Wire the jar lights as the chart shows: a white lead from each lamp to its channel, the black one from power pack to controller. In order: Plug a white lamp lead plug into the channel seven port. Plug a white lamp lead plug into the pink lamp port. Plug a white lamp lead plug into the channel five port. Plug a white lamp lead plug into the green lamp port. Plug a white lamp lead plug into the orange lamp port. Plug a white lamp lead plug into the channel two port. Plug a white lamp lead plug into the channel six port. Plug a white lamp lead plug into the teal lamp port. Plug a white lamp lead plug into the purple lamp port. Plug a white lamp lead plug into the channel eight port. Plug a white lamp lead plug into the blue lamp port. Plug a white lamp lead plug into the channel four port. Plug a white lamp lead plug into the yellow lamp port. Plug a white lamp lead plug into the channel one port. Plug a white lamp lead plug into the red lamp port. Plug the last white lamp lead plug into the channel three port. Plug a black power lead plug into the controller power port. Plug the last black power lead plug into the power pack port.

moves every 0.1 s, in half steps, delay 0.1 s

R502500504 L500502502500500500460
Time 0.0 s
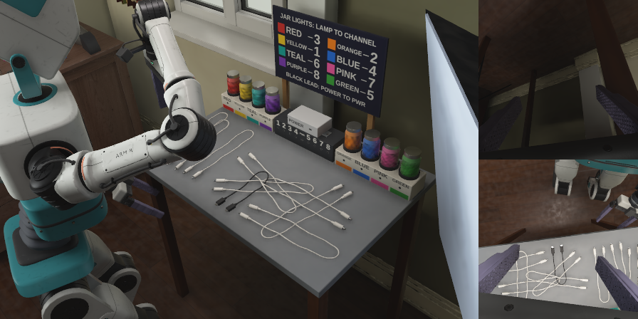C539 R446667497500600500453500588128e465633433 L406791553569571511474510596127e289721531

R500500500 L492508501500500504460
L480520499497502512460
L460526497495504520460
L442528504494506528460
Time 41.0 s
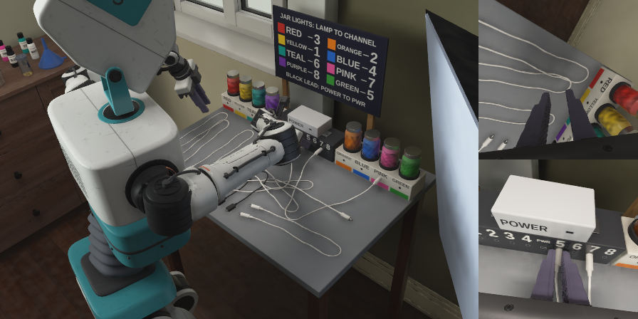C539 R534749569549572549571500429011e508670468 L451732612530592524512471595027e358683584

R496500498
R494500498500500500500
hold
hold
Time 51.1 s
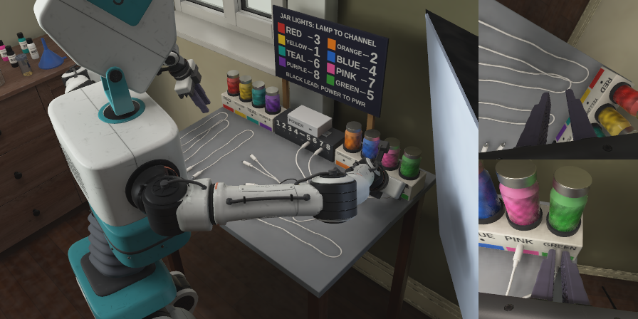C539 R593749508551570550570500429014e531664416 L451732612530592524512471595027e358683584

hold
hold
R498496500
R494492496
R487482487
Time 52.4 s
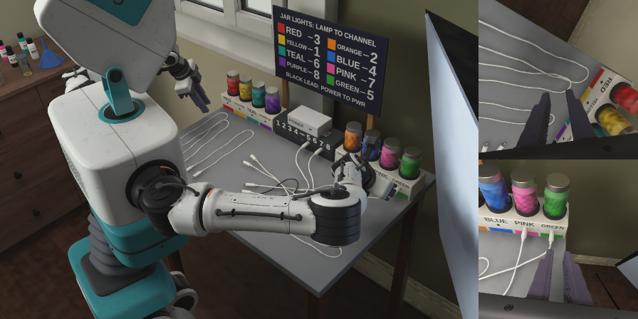C539 R578730486552572545565500424017e524653385 L451732612531592524512471595027e358683584

R443456400496512506500
R443462402496510504500
R443470404496512506500
R448476412498510506500
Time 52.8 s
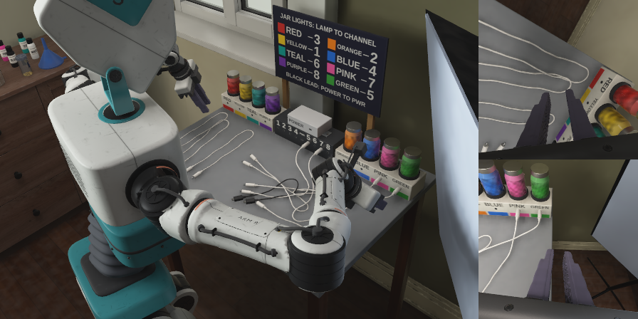C539 R566721464554575539559500419017e512655364 L451732612531592524512471595027e358683584

R457482427498508504500
R472490448496506502500
R486496471498504502500
R495498488
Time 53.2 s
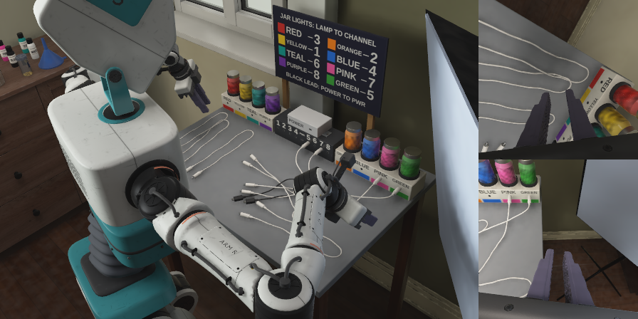C539 R558717451555576535554500416017e502659355 L451732612531592524512471595027e358683584

R498500496
hold
hold
B500500495
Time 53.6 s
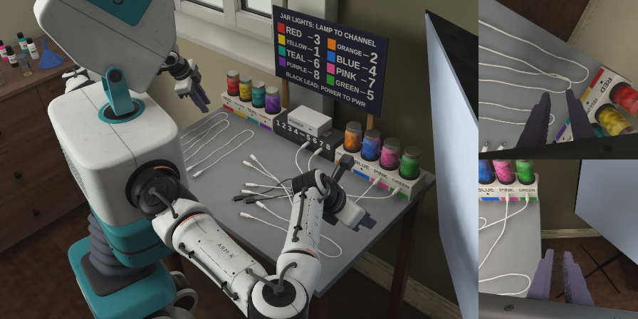C539 R558717449555576535554500416017e501660353 L451732612530592524512471595027e358683584

B500500482
R500500498 B500500465
L502500498 B500500450
R500500498 B500500441
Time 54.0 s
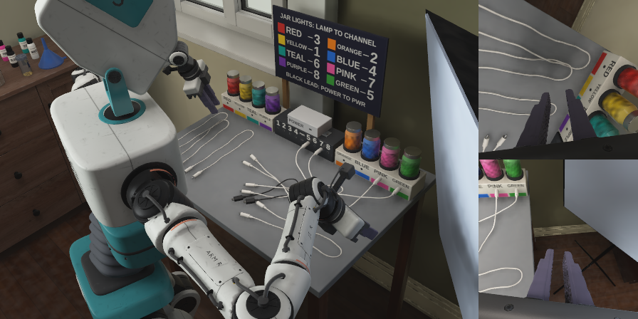C539 R556717435558576529545500411017e490660345 L466732607533592521521471593027e370684589

L502500500 B500500439
R498500500500502500500 B500500443
B500500452
B500500468
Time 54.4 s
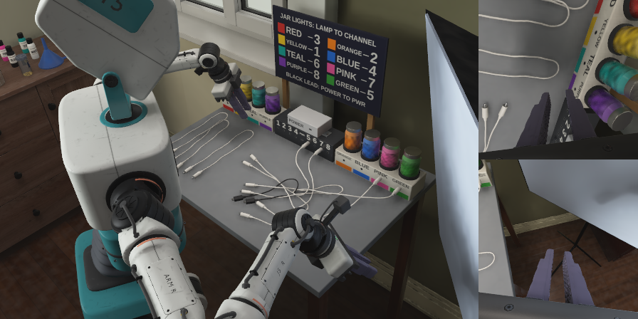C539 R550717410562576519528500404017e469660333 L491732595536592515537471588027e394684593

R502500500 L498500500 B500500486
R502500502 L496500502
L498500502
hold
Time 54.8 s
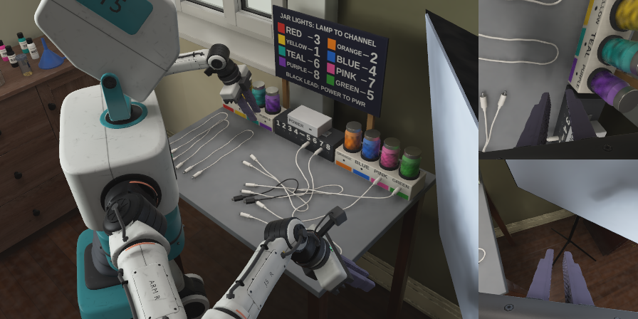C539 R549717407562576517526500403017e467660332 L494733593536592514539471587027e396683594

R500500500
R500500500500498500500
hold
hold
hold
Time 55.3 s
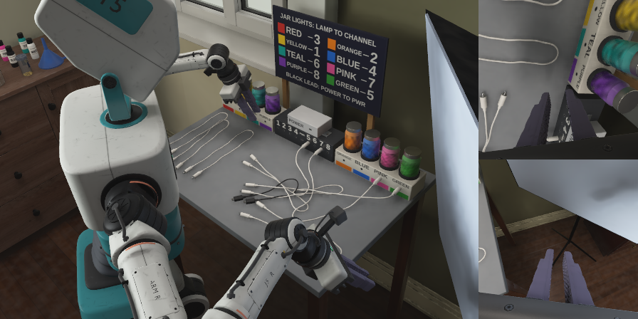C539 R549717407562576517527500404017e466660332 L494732593536592514539471587027e396683594

hold
L499504492498502502500
L497512480494504504500
L499522464489508507500
L498530448485512511500e522518496
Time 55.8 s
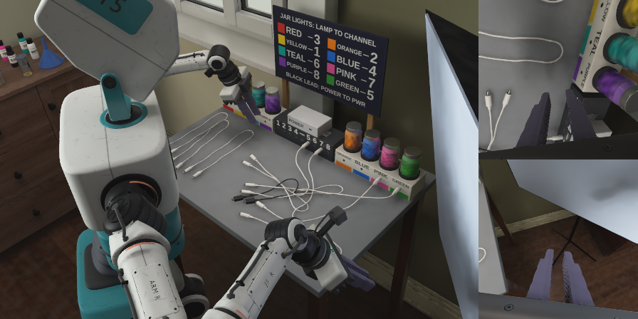C539 R549717407562576517527500404017e466660332 L494735589534594509543476587027e398686593

L495534431481518513500e524516496
L492534413477522516500e531520494
L492534397475528518500e541526491
L490528385472534520500e549526490
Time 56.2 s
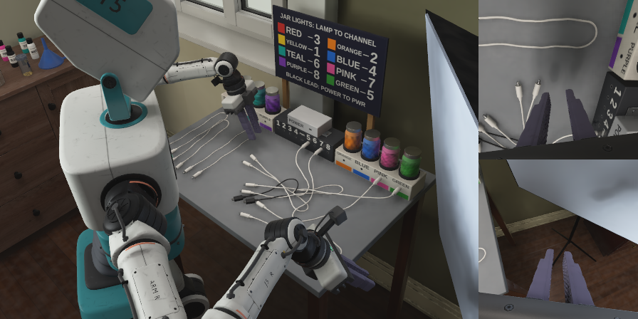C539 R549717407562576517527500404017e466660332 L493743570522597488559496581027e405690592

L487522377472538520500e557522488
L483514376474540520500e563518485
L481508382478540520500e569514483
L482502394484538523500e578506482
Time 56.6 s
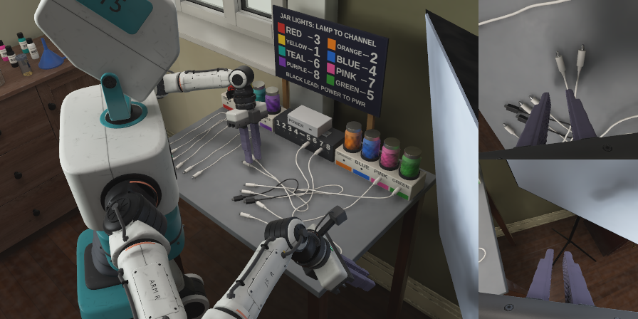C539 R549717407562576517527500404017e466660332 L490746546503595468577518562027e415694590

L483500408490536523500e582496478
L482498422498534522500e582486476
L484498441507530521500e580478476
L491500463517524517500e580468474
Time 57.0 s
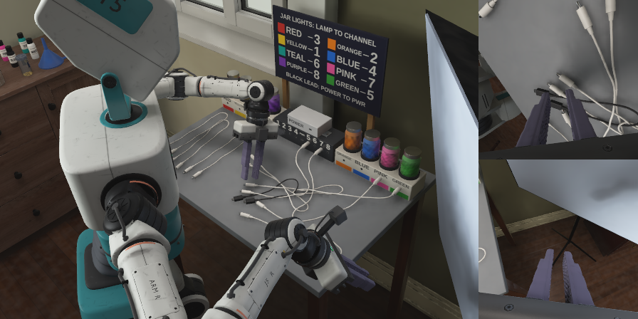C539 R549717407562576517527500404017e466660332 L486746526475591468586536536027e438692584

L499504486527518516500e578458472
L506502504533514512500e572450471
L511498519537512509500e566448469
L516494531542508505500e560440468
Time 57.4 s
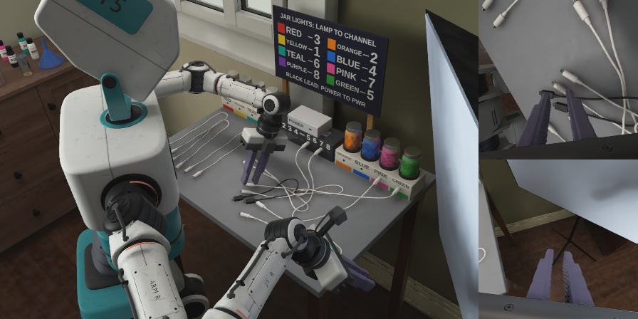C539 R549717407562576517527500404017e466660332 L487746526463593494586537535027e454681578

L519488542544504501500e553440468
L520482550544504499500e544440469
L524478554542502497500e538442469
L528472554540498495500e528444474
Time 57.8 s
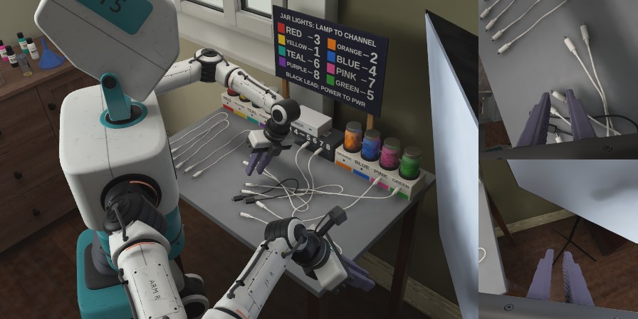C539 R549717407562576517527500404017e466660332 L491743536462589526587524543027e464668571

L528470554537496493500e524446476
L526470552535496493500e518454477
L523470544531498492500e516462477
L519472536525498492500e509468485
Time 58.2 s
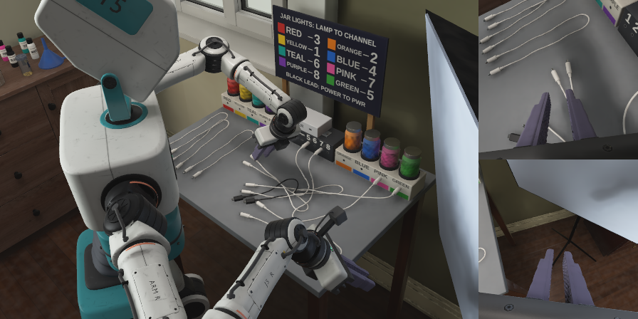C539 R549717407562576517527500404017e466660332 L497736547466581547586507550027e469658565

L514480527517498493500e505476490
L507488517510498497500e502486494
L502494506
hold
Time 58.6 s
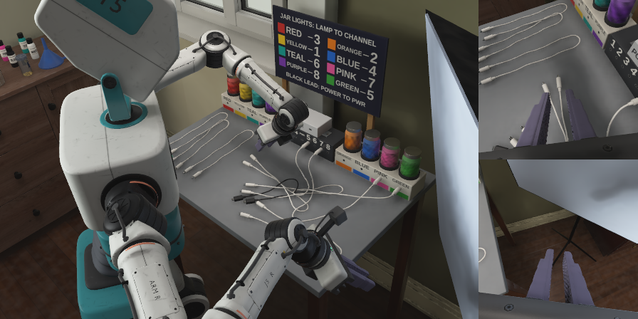C539 R549717407562576517527500404017e466660332 L499733552468578554586500551027e470654564

hold
L500504502
L495510508e498492502
L486524523e493486508
L482538533500502500500
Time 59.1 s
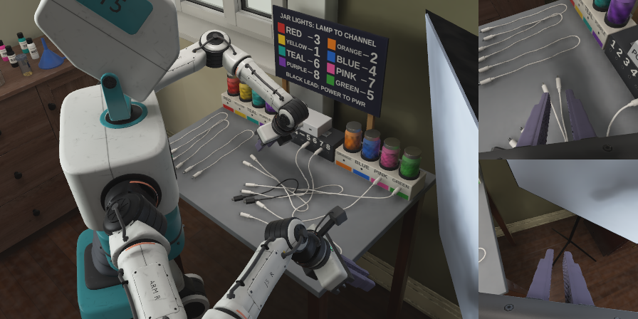C539 R549717407562576517527500404017e466660332 L498734552467578554586500551027e470654564

L477554542
L473564546
L475564542
L482558533500502498500
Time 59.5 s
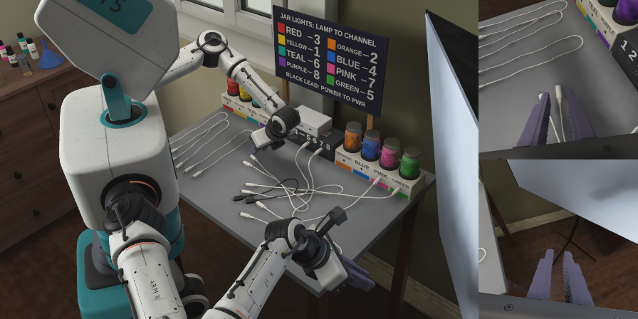C539 R549717407562576517527500404017e466660332 L492747562468577554586500551027e465659570

L489544519
L495530510
L500516504
L500506500
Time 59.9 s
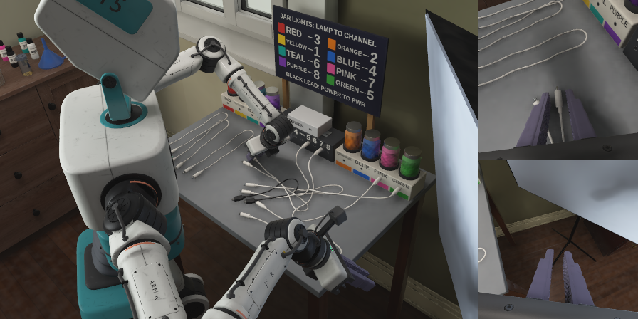C539 R549717407562576517527500404017e466660332 L490755566469578555587500550027e464663571

L500504498
hold
hold
L500504498498500500474
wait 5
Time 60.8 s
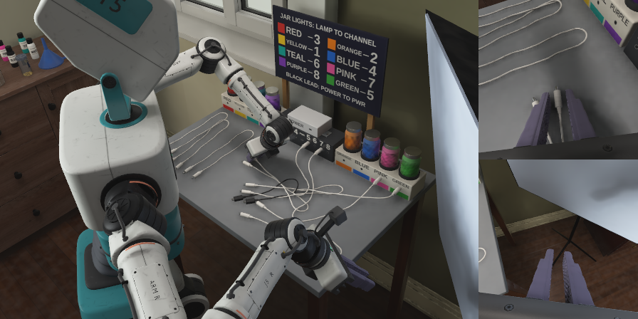C539 R549717407562576517527500404017e466660332 L490756566469578555587500550027e464663571

hold
hold
hold
hold
L500498502
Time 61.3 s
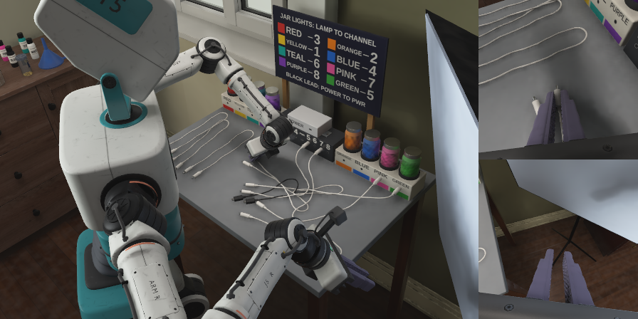C539 R549717407562576517527500404017e466660332 L490756566469578555587500550010e464663571

L500490502
L500472500
L502450498
L512446495498506500500
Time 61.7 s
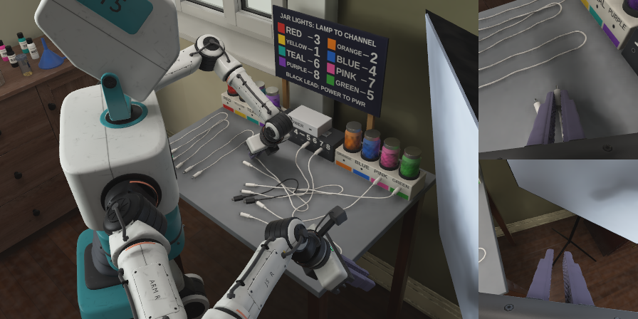C539 R549717407562576517527500404017e466660332 L491750566469578554587500550010e463659573

L529458488496518500500
L556470478492534499500
L589474466488550499500
L612476456488564497500
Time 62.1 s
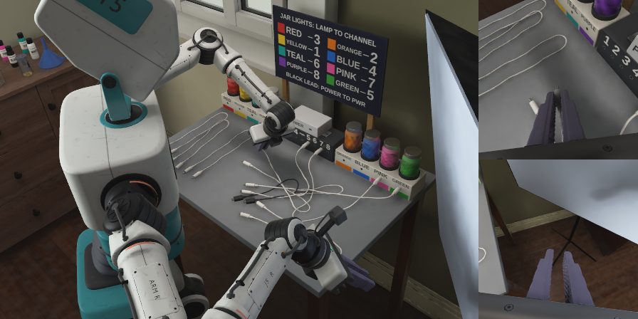C539 R549717407562576517527500404017e466660332 L500742562480581555595501532010e463656572

L622480451490572495500e525480466
L626484447494576494500e525482464
L626490447500576494500
L624496447505574492500
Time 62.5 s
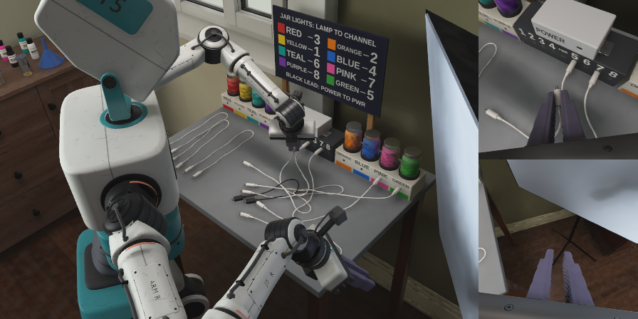C539 R549717407562576517527500404017e466660332 L530738551515584553596500472010e470652563

L620502447509572493500
L602512453511562491500
L577526466509546493500
L548538479506530494500
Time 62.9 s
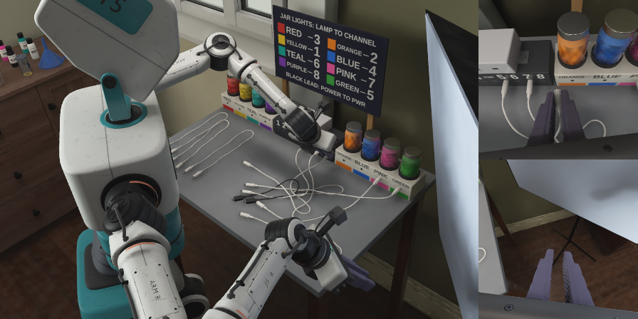C539 R549717407562576517527500404017e466660332 L551740542540579546576500435010e474654557

L525544494502514496500e507522488
L510538501500504498500
L508522505
L506510506500500500500
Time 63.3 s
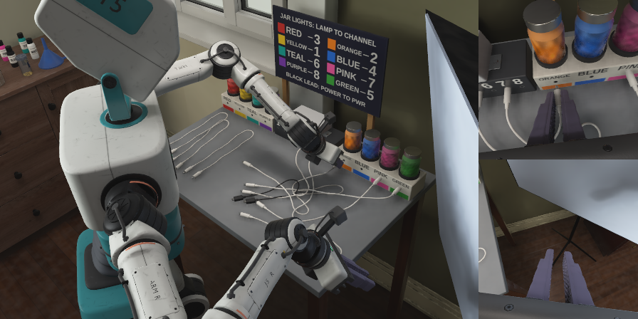C539 R549717407562576517527500404017e466660332 L556748540545577544570500428010e476659554

hold
hold
L500500502
hold
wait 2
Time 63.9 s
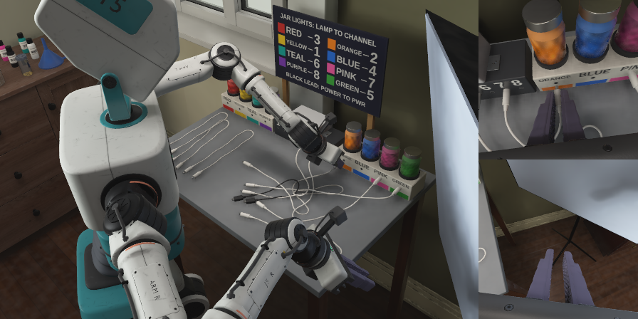C539 R549717407562576517527500404017e466660332 L557748541545577544569500428010e476659554

L502500502500502500500
L504502504
L506502506500502500500
L507500509
L511496513500500498500
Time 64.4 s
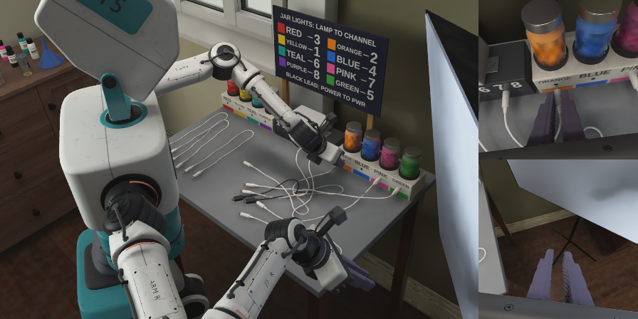C539 R549717407562576517527500404017e466660332 L557749542546578543568500427010e476660554

L515494517502498498500
L520492524504498496500
L524490528
L524490528506500494500
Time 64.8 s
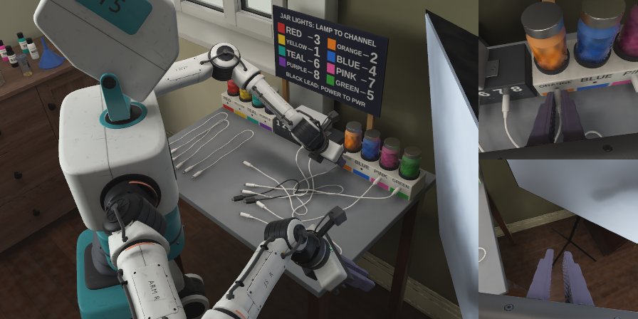C539 R548717406562576517527500404017e466660332 L559749544545578543569500427010e476660554

L520490526
L520490526507498492500
L518490523
L513494515502500494500
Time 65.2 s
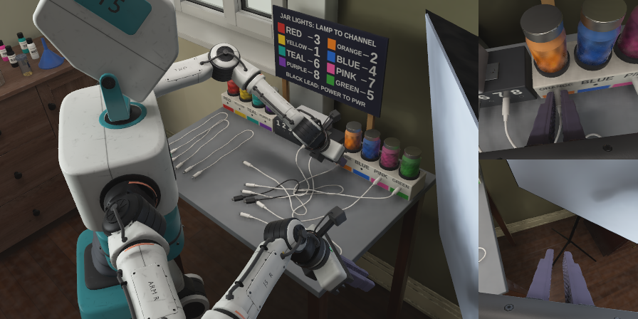C539 R548717406562576517527500404017e466660332 L559749544545578543568501427010e476660554

L506496506500500496500
L500498500
L496500494500500498500
L496500494
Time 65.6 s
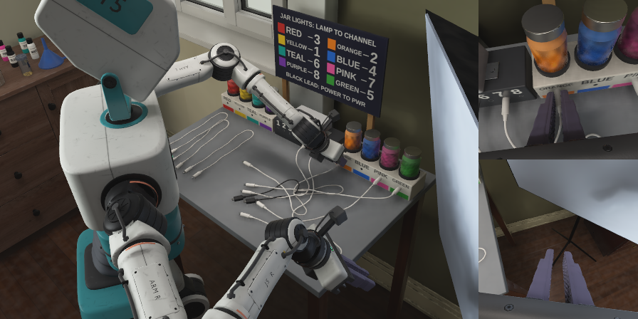C539 R549717407562576517527500404017e466660332 L559749544546578543568500427010e475660555

hold
hold
L496500494500500502510
L496500494500500502506
hold
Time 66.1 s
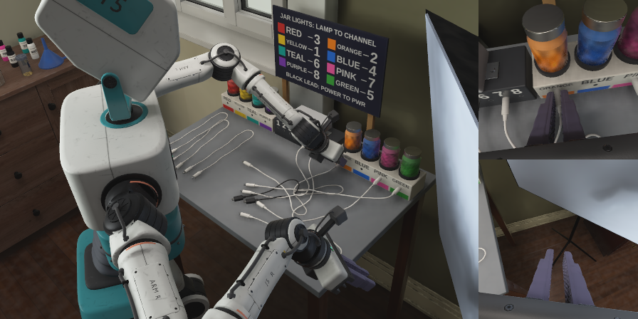C539 R549717407562576517527500404017e466660332 L559749544546578543569500427012e476660555

hold
L498498498
L494492496
L489480489
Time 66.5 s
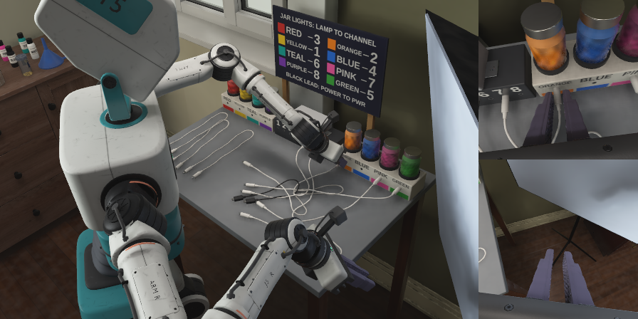C539 R549717407562576517527500404017e466660332 L558748543546578543568500427016e475660555

L479466482
L471462482498496500500e496466506
L465470489496486502500
L450480500492470505500
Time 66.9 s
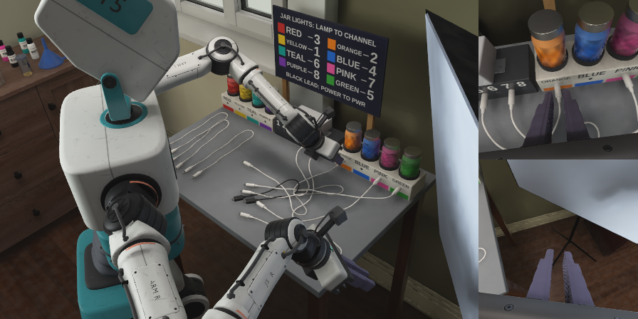C539 R549717407562576517527500404017e466660332 L553741539545578543570499429016e474654556

L429486511485450509500
L410492519483432509500
L394496522485418509500
L384500524491410509500e495502508
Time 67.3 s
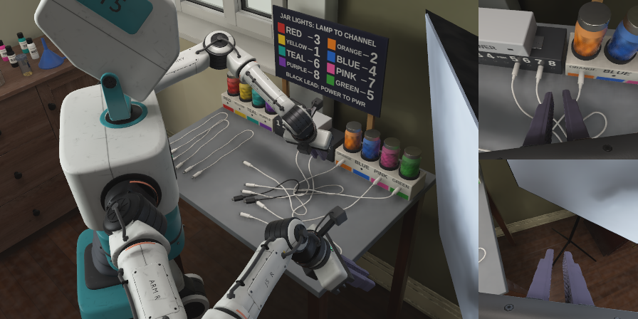C539 R549717407562576517527500404017e466660332 L536738542522585548593497464016e473653559

L382502523497408510500e498506506
L384506522505408510500e495516510
L384512520511410511500e497522508
L397512516517420509500
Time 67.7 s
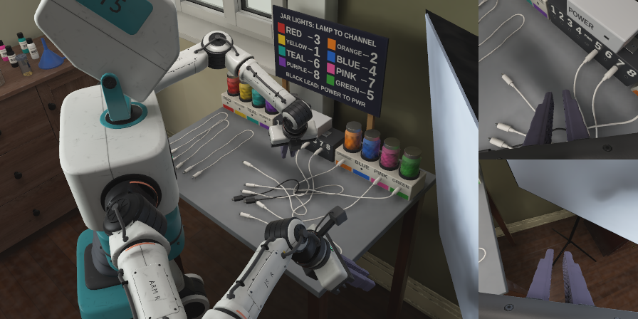C539 R549717407562576517527500404017e466660332 L514739546487586549597501523016e472654561

L417512512520436507500
L441510508514456507500
L467506506508476505500
L486502501504490502500
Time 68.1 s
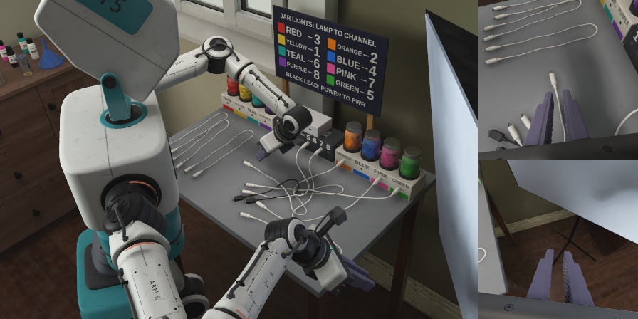C539 R549717407562576517527500404017e466660332 L495741549458579545574500567016e470659563

L496500500502496502500
L500500500
hold
hold
